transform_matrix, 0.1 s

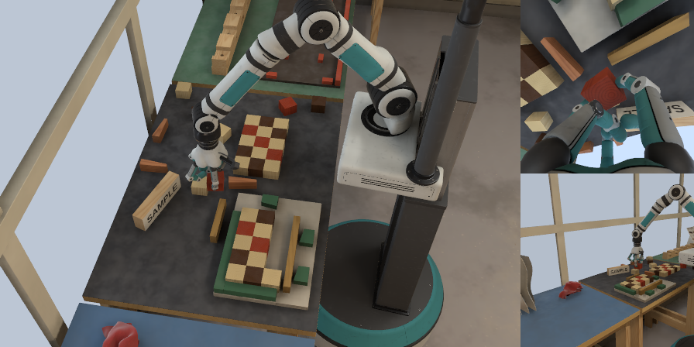R 542 210 104, 0 0 -100, 97 22 0, 39, tips 0 28 100, 32 -9 151, 16 22 109, -16 22 109, -30 -8 150. Base. Camera 96 1303 1467, 17 -63 -76, -97 -25 -1
matrix: -0.223 0.975 0.002 0.542 0.975 0.223 -0.003 0.210 -0.003 0.001 -1.000 0.104; gripper: 0.039; thumb: 0.000 0.028 0.100; index: 0.032 -0.009 0.151; middle: 0.016 0.022 0.109; ring: -0.016 0.022 0.109; little: -0.030 -0.008 0.150
base: 0.000 0.000 0.000

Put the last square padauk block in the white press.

matrix: -0.189 0.982 0.001 0.490 0.982 0.189 -0.001 0.251 -0.001 0.001 -1.000 0.106; index: 0.024 -0.009 0.149; little: -0.022 -0.008 0.147
